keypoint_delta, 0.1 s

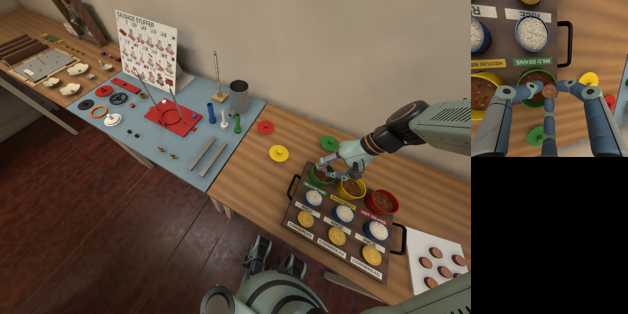R 317 507 233, -33 94 0, -47 -16 87, 25, tips 0 -20 146, 18 10 146, -18 10 146. Base. Camera 613, 0 88 48, 100 0 0

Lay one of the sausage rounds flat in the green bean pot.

R500503499493498514507502488t500505498i493496497m506497497 B500500500
